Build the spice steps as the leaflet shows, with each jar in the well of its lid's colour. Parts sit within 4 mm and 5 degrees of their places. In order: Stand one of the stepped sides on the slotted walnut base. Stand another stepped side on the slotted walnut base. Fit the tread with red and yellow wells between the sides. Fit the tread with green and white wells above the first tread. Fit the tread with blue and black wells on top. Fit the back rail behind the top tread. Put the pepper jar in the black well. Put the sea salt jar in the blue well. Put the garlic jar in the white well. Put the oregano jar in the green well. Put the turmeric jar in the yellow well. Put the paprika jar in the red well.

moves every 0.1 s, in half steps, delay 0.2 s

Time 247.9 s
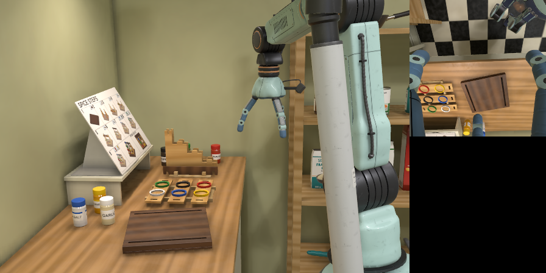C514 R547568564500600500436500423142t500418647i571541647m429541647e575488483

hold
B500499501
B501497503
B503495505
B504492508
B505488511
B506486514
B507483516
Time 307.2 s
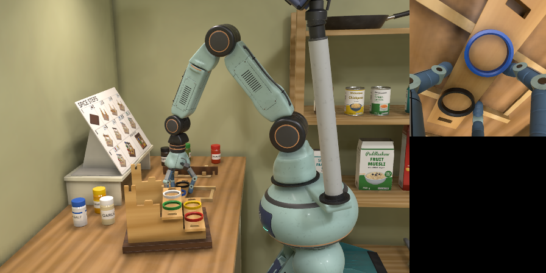C514 R472642641495600501401495511079t500451647i540523647m460524647e516505622

Rt500507500i494496499m509495499
Rt500507499i495496499m508495499
Rt500508499i495495499m505495499
Ri496495499
Ri497494499m502495499
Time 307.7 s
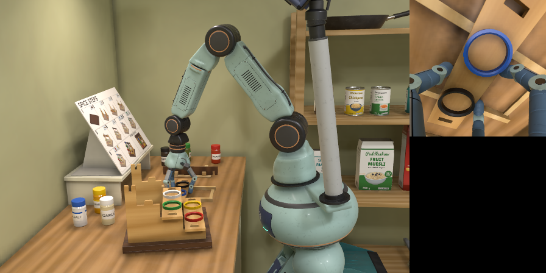C514 R472642641496600501401495511072t500452647i535522647m464523646e516505622

Rm501495500
hold
R500498500
R500482500
R501464497
R503446484500496500500i499493499m501494499
R506432467500492500500
R507420448500494500500
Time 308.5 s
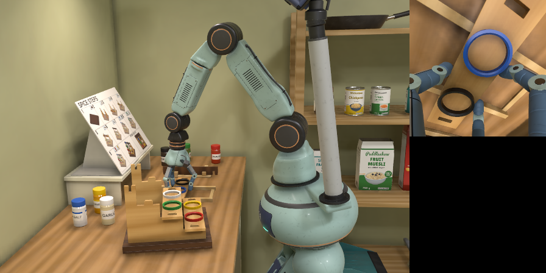C514 R472638641495600501401495511071t500452647i535522646m464522646e519503621

R506412433500496500500
R506414420500496500500
R506424412499496498500
R501438403
R497450396497498499500
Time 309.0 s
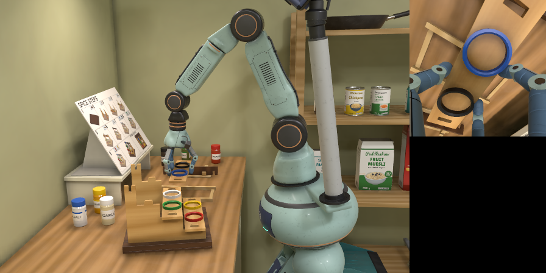C514 R473616626495600501400495506071t500451647i535521646m464521646e538493611

R489464390498496501500
R481476386
R472486385497498499500
R464490386497498499500
R458494387497496499500
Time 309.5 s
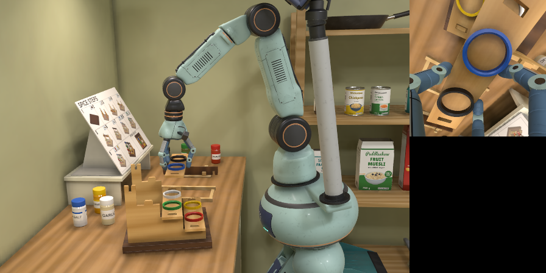C514 R472604600495600501400495503071t500451647i535521646m464521646e545491606

R456498392498494501500
R455502405498494501500
R461506422498492501500
R474514451498492501500
R488518476498492501500
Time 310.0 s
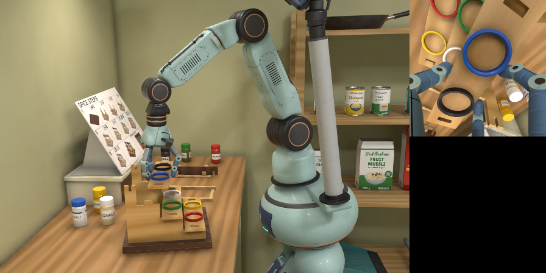C514 R461602570495600501400495500071t500451647i535521646m464521646e533496597

R495512491498494501500
hold
hold
hold
R492504502
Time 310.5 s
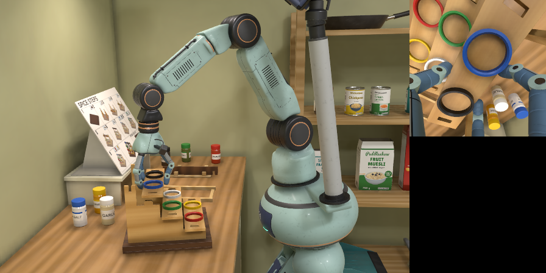C514 R457605561495600500400495494071t500451647i535521646m464521646e528499594

R486508502
R484510503
R486508502
R492506502
R498508501
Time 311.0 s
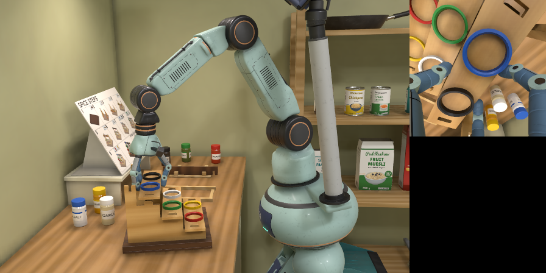C514 R454606561495600500400495494071t500451647i535521646m464521646e526500593

R500508500
R500508500
R500508500
R500506500
hold
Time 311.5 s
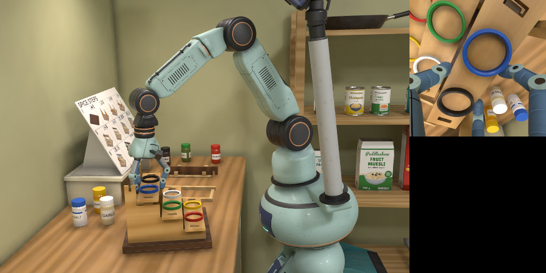C514 R453609562495600500400495494071t500451647i535521646m464521646e524501593

R500500500
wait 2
R500506500
R500510500
R500512500
R500510500t500506500i499496500m500496500
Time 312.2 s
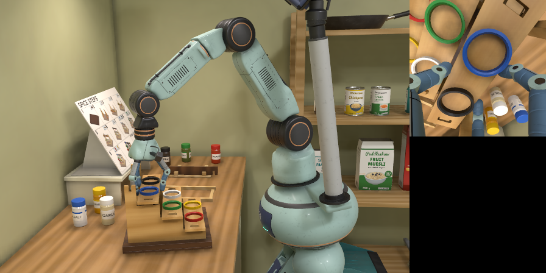C514 R453610562495600500400495494071t500451647i535521646m464521646e524501593

Rt500502500i500499500m500499500
Rt500499500i501501500m499501500
Rt500497500i503501500m497502500
Rt500495500i505502500m495502500
Rt500492500i512506500m490505500
Rt500496500i509505500
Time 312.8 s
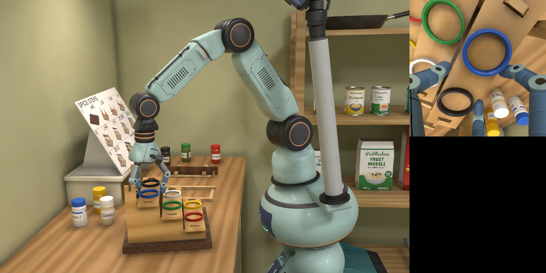C514 R453612562495600500400495494075t500449647i536522646m463523646e523502592

Rt500501500
Rm498501500
hold
hold
R502480499
R505460503500502500500t500505500i497498500m503497500
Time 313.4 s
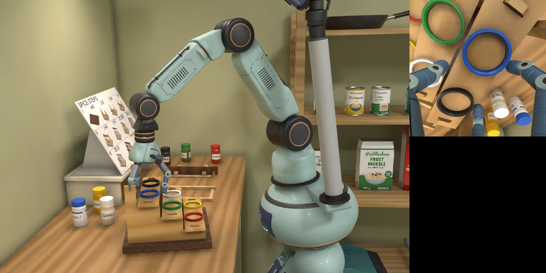C514 R453612562495600500400495494092t500445647i546527646m454527646e523502592

R520454517499508498500
R539460536499514498500t500502500i497498500m503498500
R557462560499518498500t500505500i492495500m508495500
R569462581499520498500t500510499i491495500m509495500
R570470595501520497500t500503500i497498500m504498500
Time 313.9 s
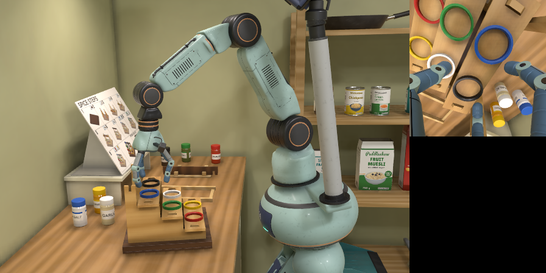C514 R458603565496600499400496499085t500450647i544525646m456525646e530497596

R564478604501520497500t500505499i494496499m506497499
R554490611501520497500t500505500i496498500m504498500
R542502615501518497500t500510500i491495500m509495500
R531510620501518497500t500511501i491495501m509495501
R524516622501516497500t500502500i497498500m503498500
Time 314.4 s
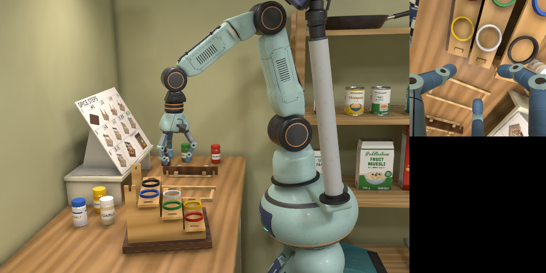C514 R475596591496600499402497518064t500459646i534520646m466520646e551489607

R516524623501514497500t500506498i492496498m507496498
R509528623502514499500t500506500i495497500m504498500
R505532624502516499500t500504501i497498501
R503534623501516497500t500503501i498498501m502499501
R499536624501518497500t500501500i499499500m501500500
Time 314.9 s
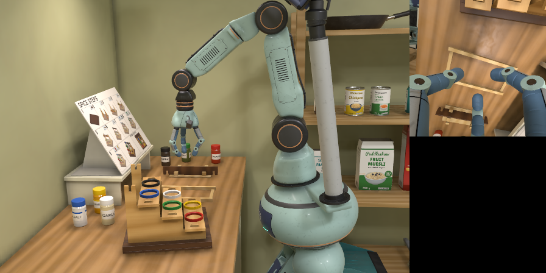C514 R482601624498600499406498533041t500470646i524514646m475514646e553489608

R499538624504518499500t500505498i494497498m505497498
R500540621504520499500t500503500i498499500m502499500
R498542622502522499500t500503499i496498499m503498499
R498548620502520499500t500504499i494497498m505497498
R497552618502516499500t500500501i501501501m500500501
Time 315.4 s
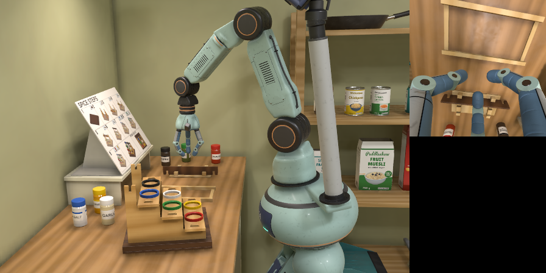C514 R483610657499600499413500549032t500475646i520512646m479512646e539493619

R499552609502512499500i503502501
R498552599504508499500t500498501
R497542576
R497530551m499500500
R500516527
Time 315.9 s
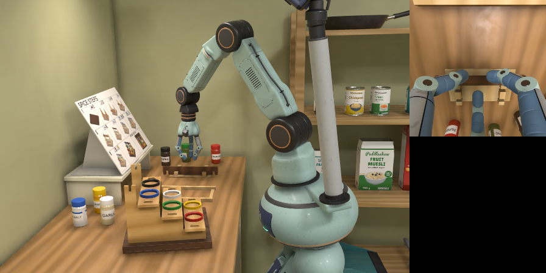C514 R483624687500600499420501560032t500476647i520512646m480512647e526503638

R499506509
hold
hold
R499516498
R499534498502498499500t500505500i496498500m504498500
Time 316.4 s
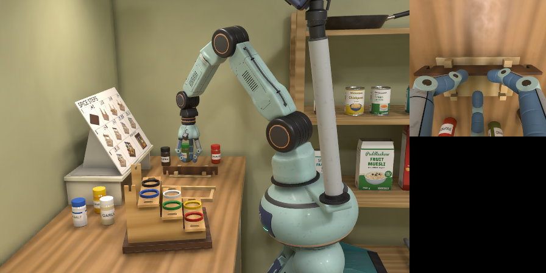C514 R482628694500600500420500560033t500476647i521512646m479512647e523507643

R497542499
R498540501t500505500i496497500m504498500
R500532500t500505500i496497500m505497500
R500522500t500505500i496497500
R500510500t500505500i496498500m505497500
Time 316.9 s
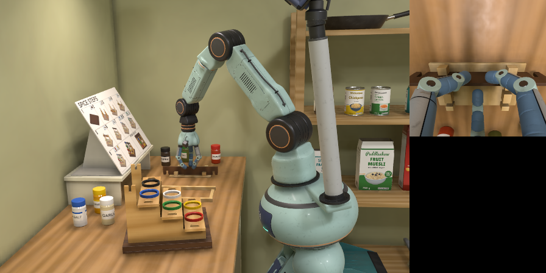C514 R482636694500600501420500560024t500480647i518510646m482510647e520510646

Rt500505500i496498500m505497500
Rt500505500i496498500m505497500
Rt500505500i496498500m505497500
Rt500500499i495497500m501500499
Ri495497500
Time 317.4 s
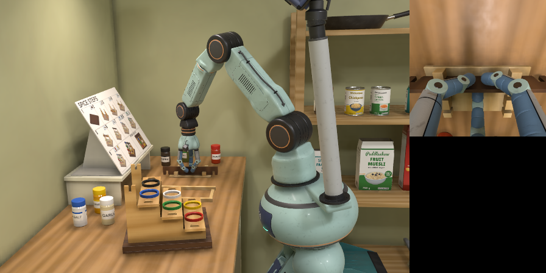C514 R482639694500600501420500560010t500488647i512507647m488507647e519512647

R500502500t500499499i495497499
Rm502499499
Rt500509496i487494492m514492493
Rt500518490i477488482m525486483
Rt500523485i471485474m531482474
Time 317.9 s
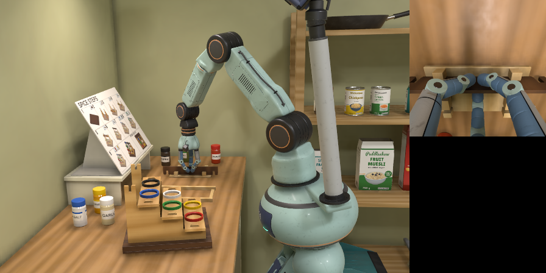C514 R482639694500600501420500560007t500488646i508503647m488507647e519512647

Ri473486476
R500496500m530483475
R500482500m530483476
R499466498t500520487
R498454488500494500500
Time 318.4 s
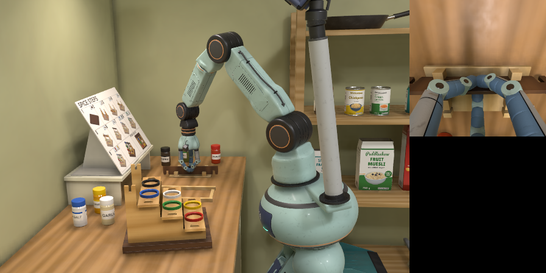C514 R482639694500600501420500560001t500492644i505501645m490506646e519512647

R495448477500488500500
R488442456500480500500
R484436436500472500500
R481434426500468500500
R479434421500466500500
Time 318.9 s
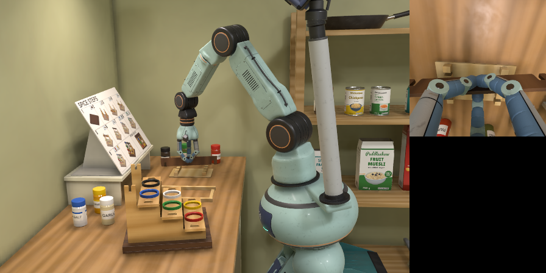C514 R481626689500600501415499552001t500492644i505501645m490506646e524505639

R479436421498466501500
R479438419498468501500
R479442419498468501500
R478444417498468501500
R477446413498466501500
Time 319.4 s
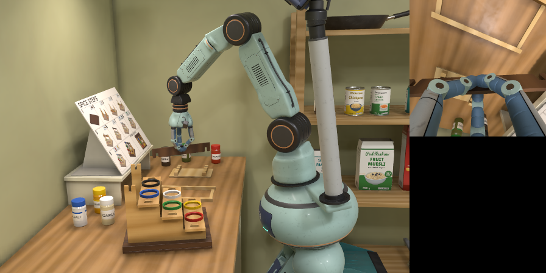C514 R475608667499600502403498523001t500492644i505501645m490506646e533496623

R476452411500466500500
R476458409500466500500
R474462405498464501500
R476470403498466501500
R474474403498466501500
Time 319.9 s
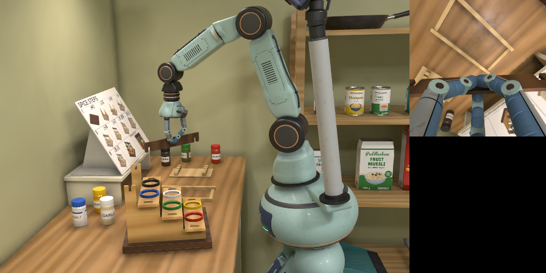C514 R468594643498600502400498491001t500492644i506501645m490506646e542492613

R473480401498466501500
R473486401498468501500
R473492401501468502500
R473494400501466502500
R475496399498468501500
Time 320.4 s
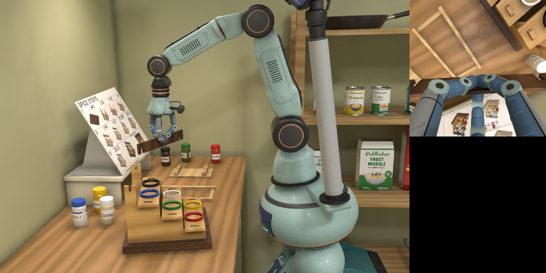C514 R461587616498600501409498460001t500492644i506501645m490506646e543491609

R475496399498468501500
R473498400498468501500
R473500400498468501500
R473502401501466502500
R474502405501466502500
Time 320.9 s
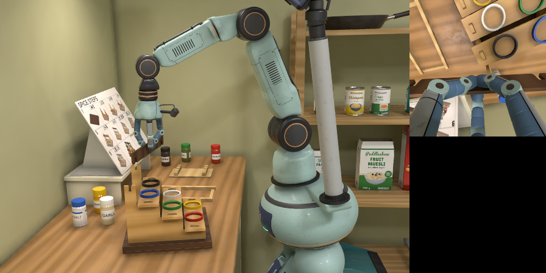C514 R453586587497600501426498433001t500492644i506501645m490506646e536494603

R477504415499466503500
R483508432498468501500
R491514459500478500500
R497516482500488500500
R499510496498494501500
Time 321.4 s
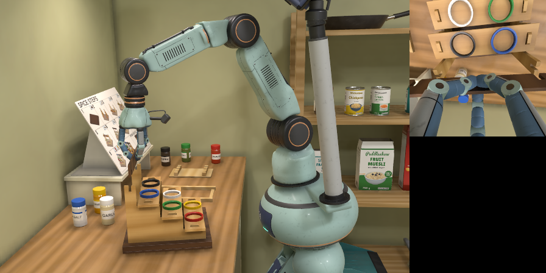C514 R447587563496600500451498413001t500492644i506501645m490506646e527499595

hold
hold
hold
R497504499498502501500
R496510499497504499500
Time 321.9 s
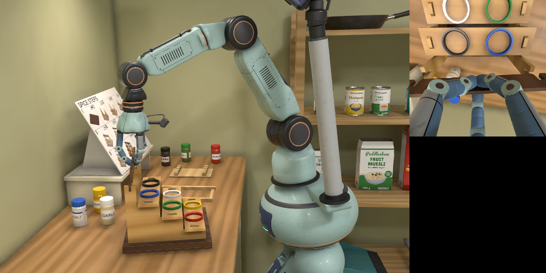C514 R446590561496600500456498410001t500492644i506501645m490506646e525500594

R496512499497506499500
R497512499497506499500
R500514500
R500516500
R500516500
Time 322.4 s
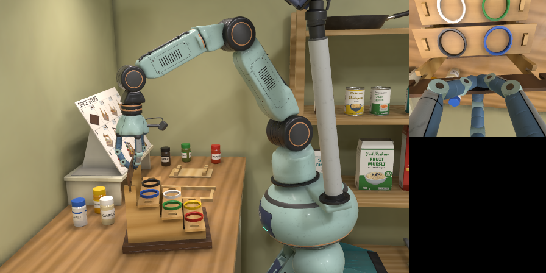C514 R446592560496600498452496412001t500492644i506501645m490506646e524501594

R500516500
R500516500
R500514500
R498510501
R498506501
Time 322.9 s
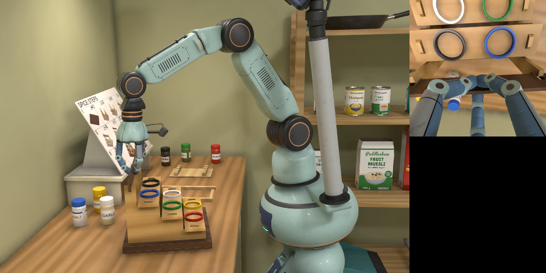C514 R446596560497600498452496412001t500492644i506501645m490506646e523502593

R500504500
R503504501
R500506500
hold
R498504501
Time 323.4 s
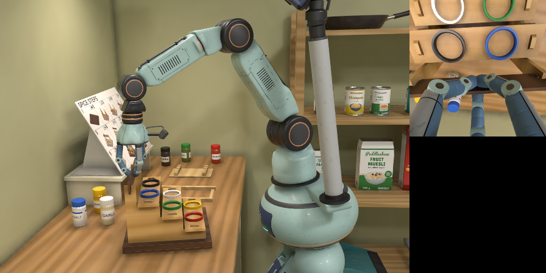C514 R446598561496600498452496412001t500492644i506501645m490506646e522502593

R500508500
R500512500
R500512500
R500512500
R500510500
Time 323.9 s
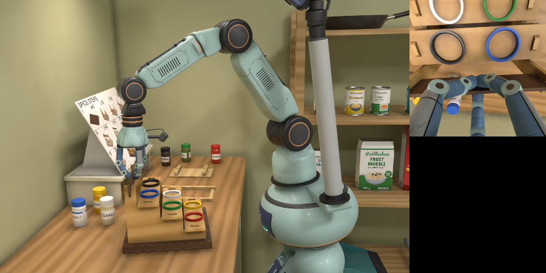C514 R446601561497600498452496412001t500492644i506500645m490506646e522502593

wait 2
Rt500516490i478490483m523486483
Rt500505497i492496495m509495495
Rt500499500i501500500m499500500
Rt500497500i503501500m498501500
Rt500496500i504503500m496502500
Rt500491501i511508501m491505500
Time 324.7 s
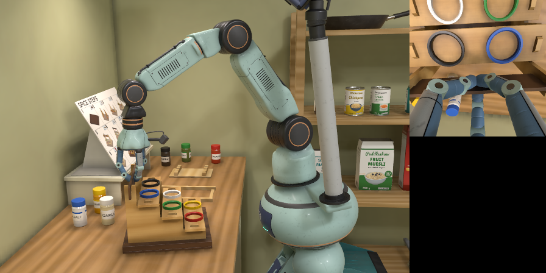C514 R446602561496600498452496412003t500491645i507501645m489506647e521503592

Rt500489502i512510501
Rt500492501i508507501m495503500
Rm499501500
Rt500499500
hold
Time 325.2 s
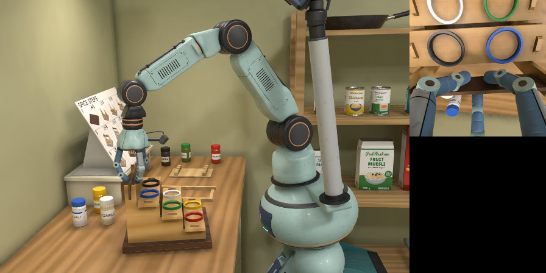C514 R446602561497600498452496412027t500479646i518510646m480511647e521503592

hold
R500480500t500487500i511507500m490506500
R499460504t500484500i514509500m487508500
R499454523500504500500t500487500
R499458549499508498500
R499458576499510498500m497501500
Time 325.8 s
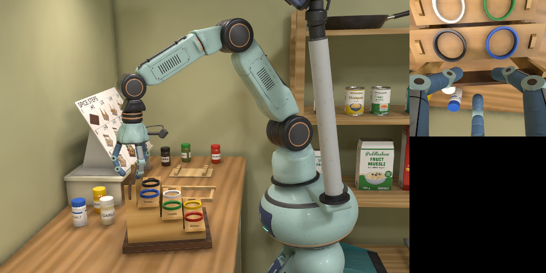C514 R446596562496600498452496412052t500465646i529517646m471517647e523502593

R498460599502510499500
R499466611502512499500
R501474615500512500500
R502482619501512497500
R504490618501512497500
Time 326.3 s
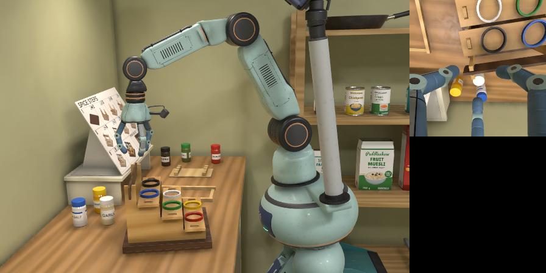C514 R445587583497600498444496417061t500461646i533519646m467519647e529497601

R504500620502512499500
R507508622502510499500
R507512617502510499500
R507518615502510499500
R507522617502508499500
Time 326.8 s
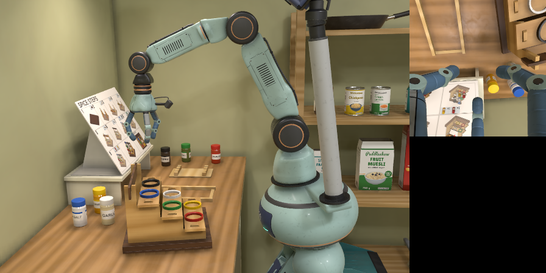C514 R447585620498600498435497424061t500461646i533519646m467519647e531496610

R508526619502508499500
R509528617502510499500
R509530617502510499500
R509530617502510499500
R509530615502510499500
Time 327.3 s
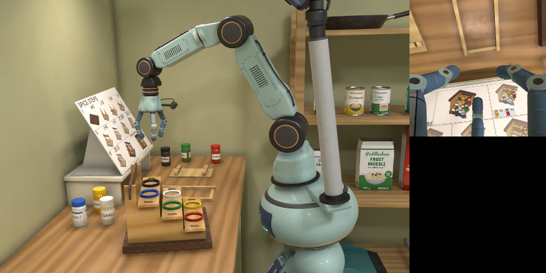C514 R450592652498600498428497431061t500461646i533519646m467519647e527498619

R509532617502510499500
R509532615504512499500
R509530615504512499500
R509530615502512499500
R507530617502514499500
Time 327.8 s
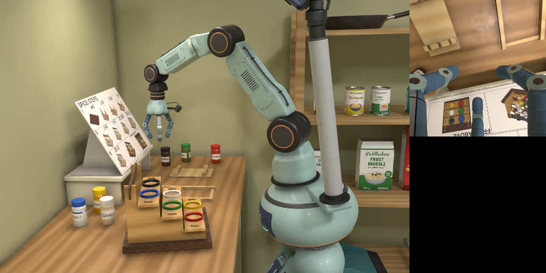C514 R453600684499600499421499438061t500461646i533519646m467519647e519506634

R503530616502514499500
R499532616502512499500
R496534613503512501500
R492536607503510501500
R490534595502506499500
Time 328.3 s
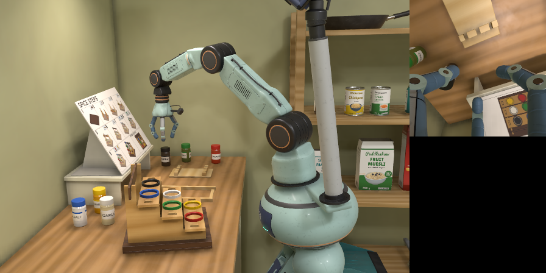C514 R454609717500600499414500448061t500461646i533519646m467519647e513521654

R489526573502504499500
R492518549
R495508525
R498502507
hold
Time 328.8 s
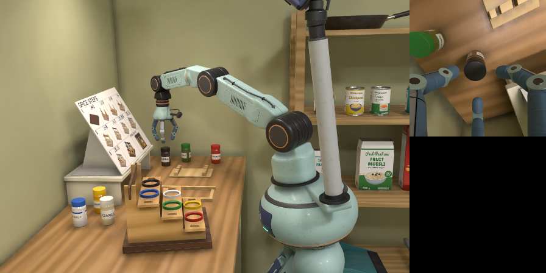C514 R453616737500600499412500452061t500461646i533519646m467519647e509545671

hold
hold
R501518502t500505500i496497500m504498500
R503536501501502502500
R503544501t500505500m504498500
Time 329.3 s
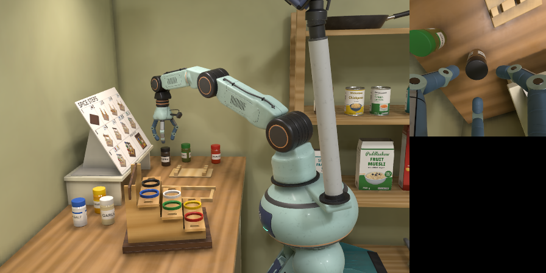C514 R452616737500600500412500452060t500462646i533519646m467519647e509546671

R500542500t500505500i496498500m504498500
R498536501t500505500i496498500m504498500
R498524501t500504500m504498500
R500514500t500504500i497498500m504498500
Rt500499500i497498500m504497500
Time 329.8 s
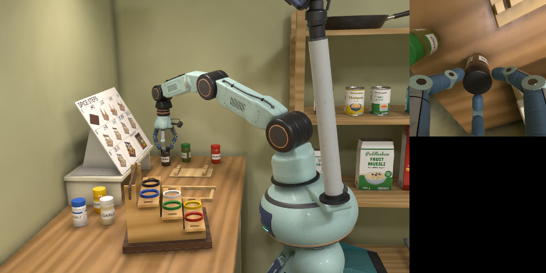C514 R453627738499600500412499453045t500470646i527515646m473516647e508548672

Rt500499500i501500500m504497500
Rt500504499i497498499m504498499
Rt500510498i490495497m510495496
Rt500514495i484491493m515492492
Rt500513495i483490493m516490492
hold
